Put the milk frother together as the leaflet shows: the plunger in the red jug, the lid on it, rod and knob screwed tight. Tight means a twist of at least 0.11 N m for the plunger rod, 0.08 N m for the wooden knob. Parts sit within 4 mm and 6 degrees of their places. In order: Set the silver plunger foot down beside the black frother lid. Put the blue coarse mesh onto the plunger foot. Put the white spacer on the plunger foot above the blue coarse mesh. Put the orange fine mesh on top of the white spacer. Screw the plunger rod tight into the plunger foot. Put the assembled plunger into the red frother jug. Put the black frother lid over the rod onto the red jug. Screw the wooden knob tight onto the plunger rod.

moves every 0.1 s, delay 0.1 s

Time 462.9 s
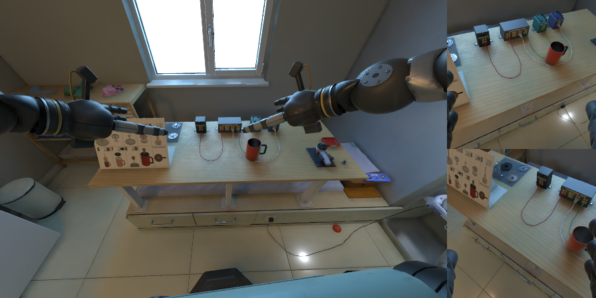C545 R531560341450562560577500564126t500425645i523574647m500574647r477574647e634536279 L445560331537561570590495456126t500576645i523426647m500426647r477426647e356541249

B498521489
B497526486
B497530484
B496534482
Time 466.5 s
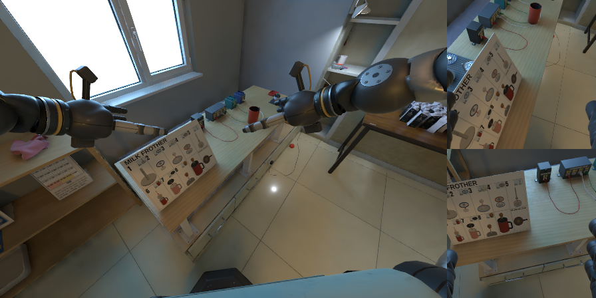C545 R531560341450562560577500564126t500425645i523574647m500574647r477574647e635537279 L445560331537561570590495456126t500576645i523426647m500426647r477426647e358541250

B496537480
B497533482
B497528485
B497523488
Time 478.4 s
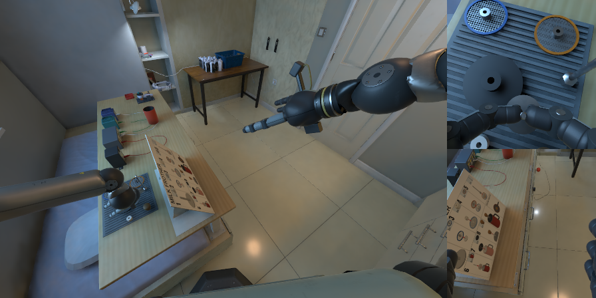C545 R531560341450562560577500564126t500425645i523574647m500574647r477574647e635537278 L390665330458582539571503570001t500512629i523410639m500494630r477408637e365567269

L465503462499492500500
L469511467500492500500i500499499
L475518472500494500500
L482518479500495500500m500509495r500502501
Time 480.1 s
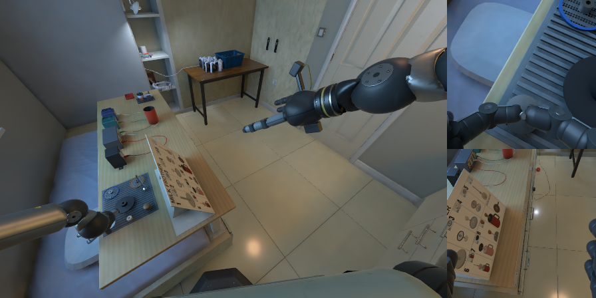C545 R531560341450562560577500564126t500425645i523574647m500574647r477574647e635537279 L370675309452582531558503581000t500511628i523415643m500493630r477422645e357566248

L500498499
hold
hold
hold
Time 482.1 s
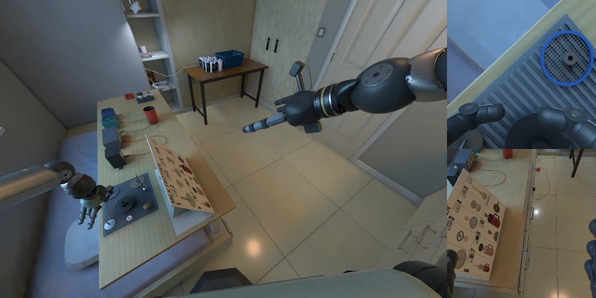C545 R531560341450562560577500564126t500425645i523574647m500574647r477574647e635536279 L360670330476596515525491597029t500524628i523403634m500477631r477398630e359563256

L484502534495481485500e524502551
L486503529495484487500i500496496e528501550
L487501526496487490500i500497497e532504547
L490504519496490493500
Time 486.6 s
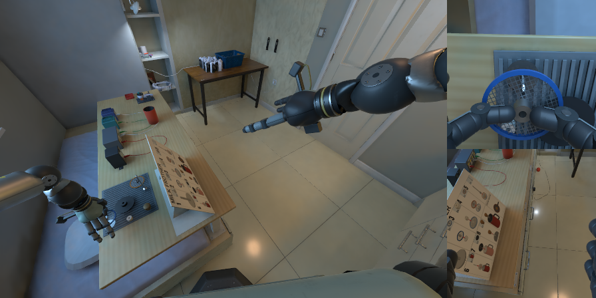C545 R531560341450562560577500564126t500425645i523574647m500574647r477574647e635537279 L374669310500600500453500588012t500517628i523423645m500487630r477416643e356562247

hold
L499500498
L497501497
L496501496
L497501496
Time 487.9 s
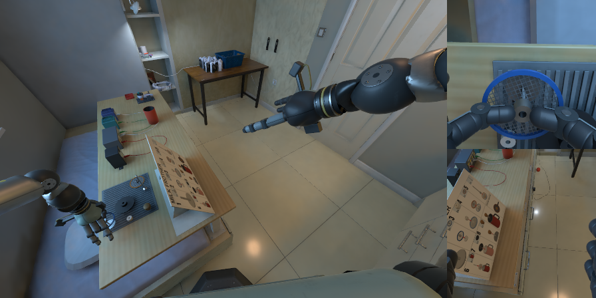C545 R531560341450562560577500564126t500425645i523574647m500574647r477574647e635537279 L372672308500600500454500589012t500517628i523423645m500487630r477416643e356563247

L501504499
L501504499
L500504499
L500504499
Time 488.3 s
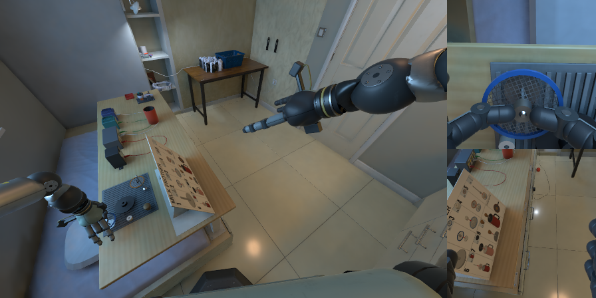C545 R531560341450562560577500564126t500425645i523574647m500574647r477574647e635537279 L372674308500600500453500589012t500517628i523423645m500487630r477416643e357563247

L501504499
L501504499
L500504499
L500505499
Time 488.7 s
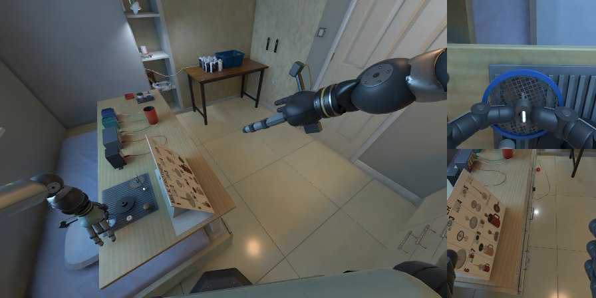C545 R531560341450562560577500564126t500425645i523574647m500574647r477574647e635537279 L372677308500600500454500589012t500517628i523423645m500487630r477416643e357564248

L501505499
L501504499
L500504499
L500504499
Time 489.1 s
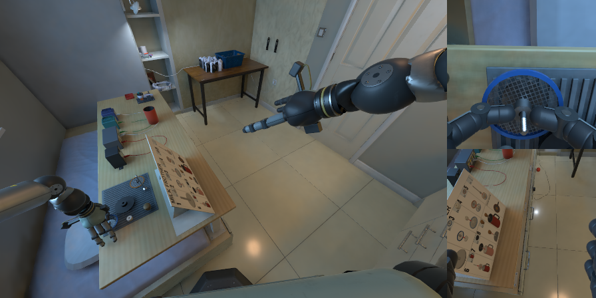C545 R531560341450562560577500564126t500425645i523574647m500574647r477574647e635537279 L372679308500600500453500589012t500517628i523423645m500487630r477416643e357565249

L501504500
L501504500
L500504499
L500504499
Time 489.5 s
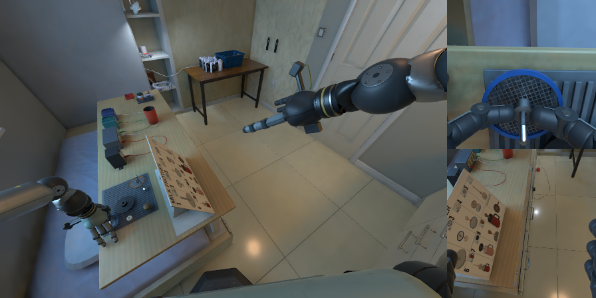C545 R531560341450562560577500564126t500425645i523574647m500574647r477574647e635537279 L372681309500600500454500589012t500517628i523423645m500487630r477416643e357566250

hold
L501499499
hold
hold
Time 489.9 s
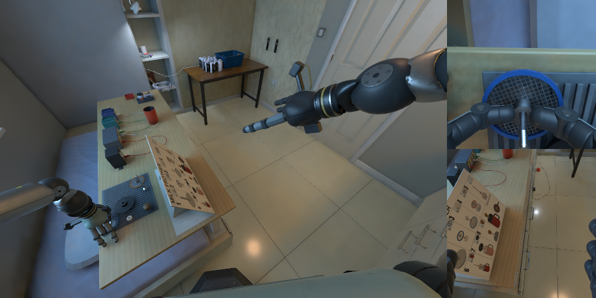C545 R531560341450562560577500564126t500425645i523574647m500574647r477574647e635537279 L372682309500600500454500589012t500517628i523423645m500487630r477416643e357566250

L500499499
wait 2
Lt500497499m500505498r500497498
Lt500499500m500501500r500499500
L501499499500501501500t500501500m500499500
L501497499
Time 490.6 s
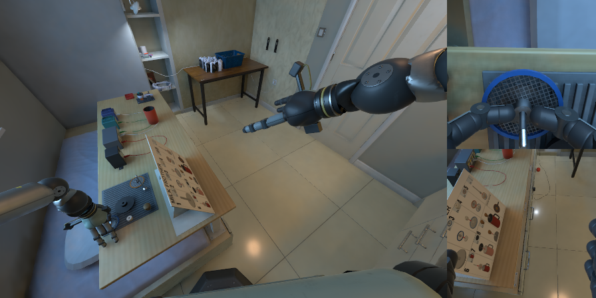C545 R531560341450562560577500564126t500425645i523574647m500574647r477574647e635537279 L372682309500600500453500589012t500517629i523423645m500487630r477417644e357566250

L503488500500502500500t500501500m500499500
L507477501500506500500t500501500r500501501
L522478506499520500500t500504500i500492496m500496500r500494496
L537486511498535500500t500507500i500484491m500492500r500491494
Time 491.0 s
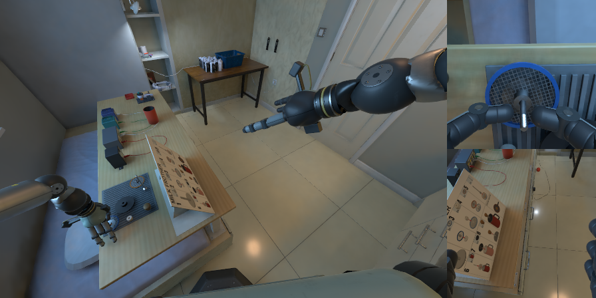C545 R531560341450562560577500564126t500425645i523574647m500574647r477574647e635537279 L373677309499600500458499591015t500518629i523423645m500485630r477416643e357564249

L542492513497540500500t500508500m500491500r500486490
L538497512497537500500t500505500i500485490r500489492
L524505507498523500500t500503500i500489492r500494496
L511512502500510500500i500492494r500496496
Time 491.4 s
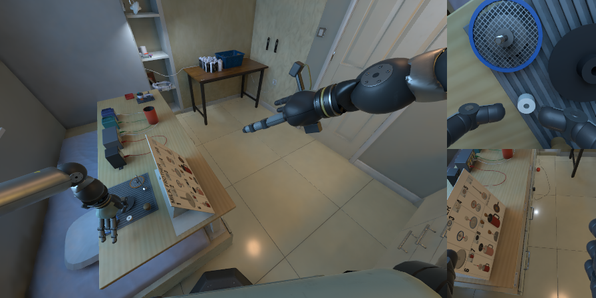C545 R531560341450562560577500564126t500425645i523574647m500574647r477574647e635536279 L389673314499600497511503599030t500525629i523406636m500477631r477404635e360565258

L503509499r500496496
L500503498i500498498r500496497
L499499500500500500500r500497497
L500499500i500499499
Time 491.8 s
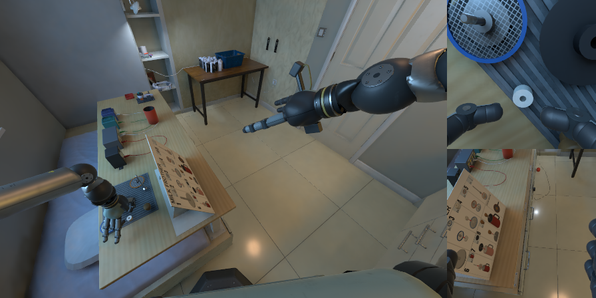C545 R531560341450562560577500564126t500425645i523574647m500574647r477574647e635537279 L392677314499600497520503598033t500526629i523399630m500476631r477404635e361567261

L501501500r500496497
L500509500r500496497
L499517500500500499500
L500516499r500496496e504505507
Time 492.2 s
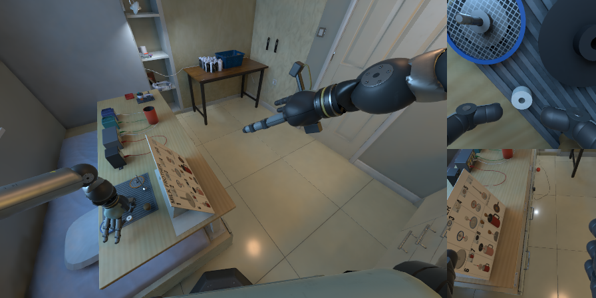C545 R531560341450562560577500564126t500425645i523574647m500574647r477574647e635537279 L391678315499600497520503598033t500526629i523398629m500476631r477402634e362568262

L500511499r500496496
Lr500497497
L500501498
hold
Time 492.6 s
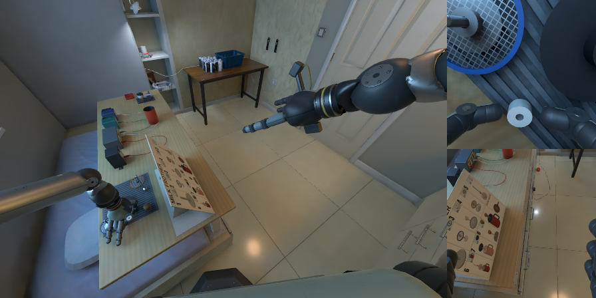C545 R531560341450562560577500564126t500425645i523574647m500574647r477574647e635537278 L391684315500600497520503598033t500526628i523397629m500476631r477398630e363570263

hold
Lt500498500m500502500
L501501499t500495500m500505500
L501501499500501500500
Lm500505500
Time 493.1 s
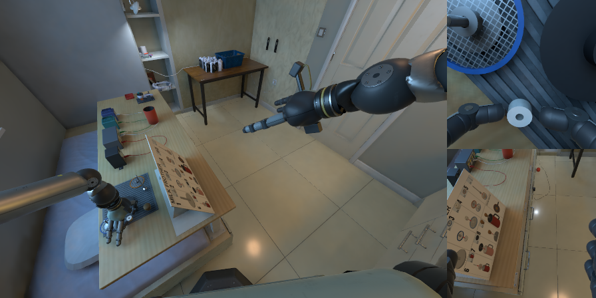C545 R531560341450562560577500564126t500425645i523574647m500574647r477574647e635537279 L391684315500600497520503598028t500524628i523397629m500478631r477398629e363570263

L500500498m500505500
Lt500497500m500505500
L500500498499501500500m500505500
Lt500496500m500505500
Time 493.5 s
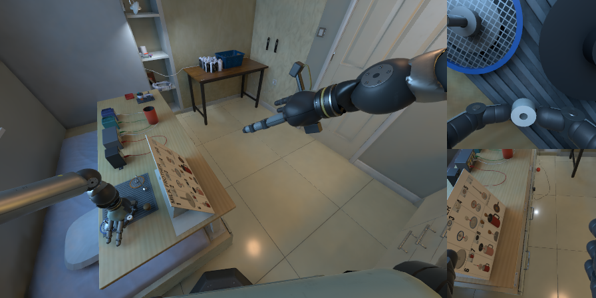C545 R531560341450562560577500564126t500425645i523574647m500574647r477574647e635537279 L391684315500600497521503598020t500522629i523397629m500484631r477398629e363570263

L500500499500501500500t500500499m500502499
L500499498t500498499i500502502m500504497r500503502
L498489498500497500500t500496498i500505504m500507495r500506505
L494476497500492500500i500506505m500507496r500506505
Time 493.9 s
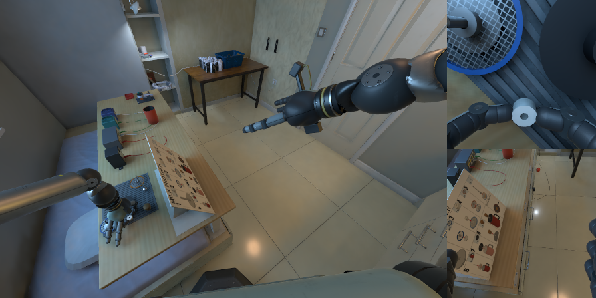C545 R531560341450562560577500564126t500425645i523574647m500574647r477574647e635537278 L391683314500600496522504598018t500521628i523398630m500486630r477400631e363570263

L484467494500484500500t500496499i500506505m500505498r500506505
L474466490500477500500t500497499i500506505m500504499r500506505
L467478488500475500500i500507505r500507504
L465490488500476500500t500496499i500507504m500506498r500507504
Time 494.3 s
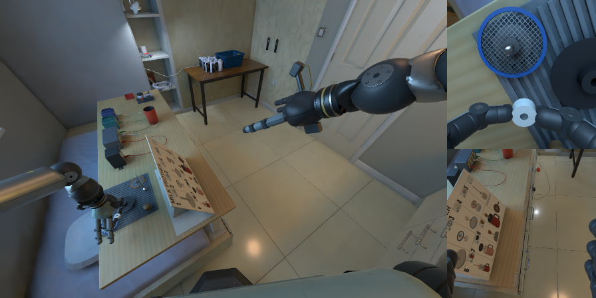C545 R531560341450562560577500564126t500425645i523574647m500574647r477574647e635537279 L383670312500600497495503600017t500521628i523406636m500486630r477407637e359564255

L471497490499481500500i500507504m500507497r500507504
L480498493499488500500i500507504r500507504
L491498496500494500500t500495498i500506504m500508497r500506504
Li500506503r500506503
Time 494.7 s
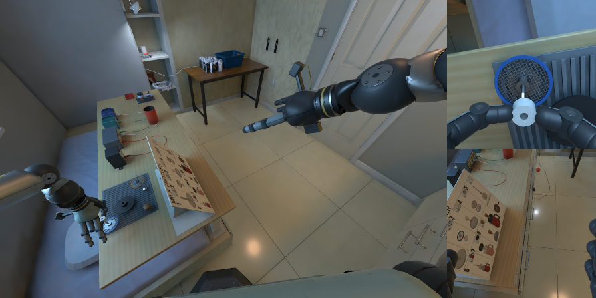C545 R531560341450562560577500564126t500425645i523574647m500574647r477574647e635537279 L372669308501600496470504595017t500521629i523414641m500486630r477416642e357562248

L501499499i500507503m500507497r500506503
hold
hold
L502502499
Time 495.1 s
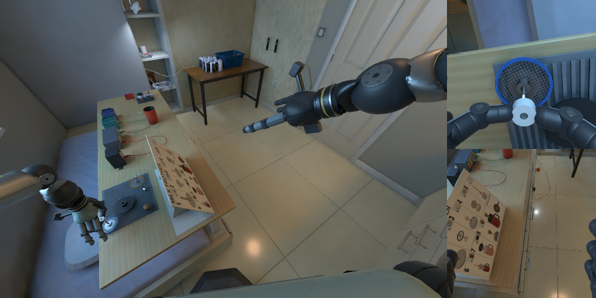C545 R531560341450562560577500564126t500425645i523574647m500574647r477574647e635537279 L371669308501600496470504595016t500520629i523422644m500486631r477422645e356562248

L503503499
L502504499
L501504499
L501504498
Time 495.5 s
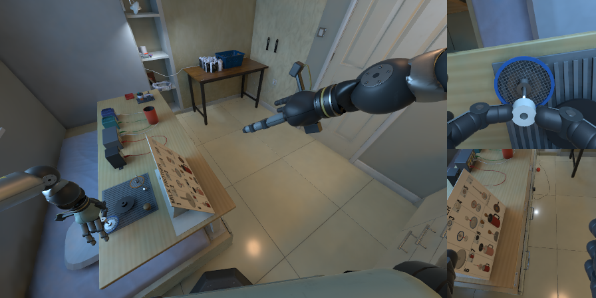C545 R531560341450562560577500564126t500425645i523574647m500574647r477574647e635537279 L372671308501600496470504595016t500520629i523422644m500486631r477422645e357563248

L501503498
L500504499
L500504500
L501504500
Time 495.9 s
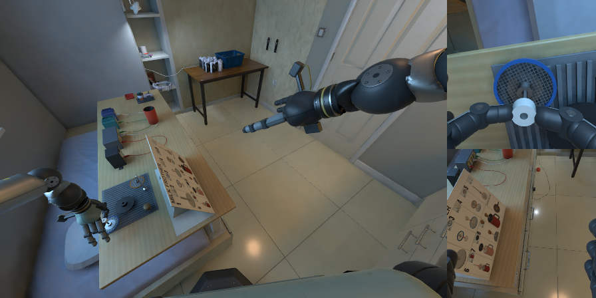C545 R531560341450562560577500564126t500425645i523574647m500574647r477574647e635537279 L372673308501600496470504595016t500520629i523422644m500486631r477422645e357564249

L501504499
L501504499
L500505499
L500505499
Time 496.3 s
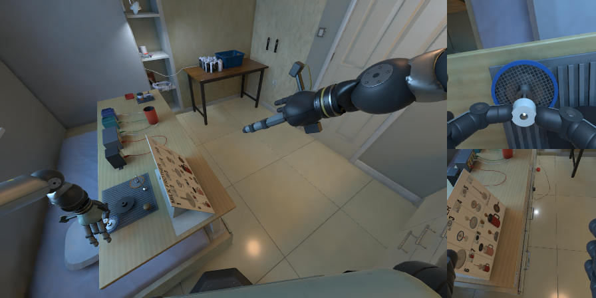C545 R531560341450562560577500564126t500425645i523574647m500574647r477574647e635537279 L372675308501600496470504595016t500520628i523422644m500486631r477422645e357564249

L501505499
L501504500
L500504500
L500504499
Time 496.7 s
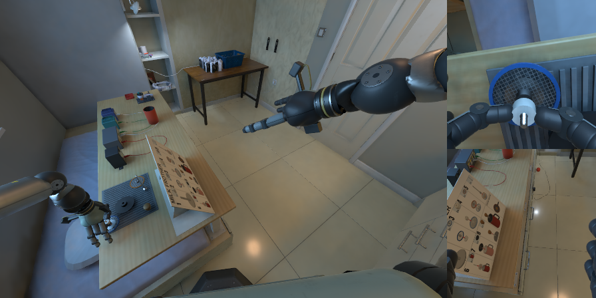C545 R531560341450562560577500564126t500425645i523574647m500574647r477574647e635537279 L372678308501600496470504595016t500520628i523422644m500486631r477422645e358565250

L501504499
L501504499
L500504499
L500502499
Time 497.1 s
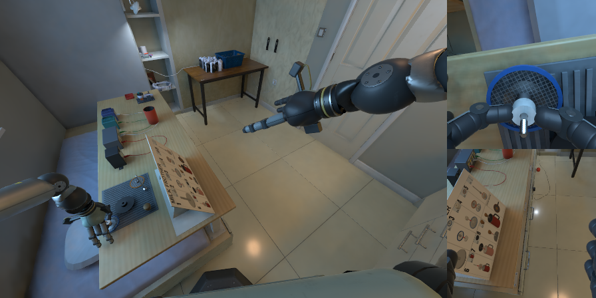C545 R531560341450562560577500564126t500425645i523574647m500574647r477574647e635537279 L372680308502600496470504595016t500520628i523422644m500486631r477422645e358566251

L501499499m500508496
Lm500509496
Lt500495498
hold
L500499499
hold
Lm500507497
Lt500498500m500503499
L500499499500501501500t500501500m500501500
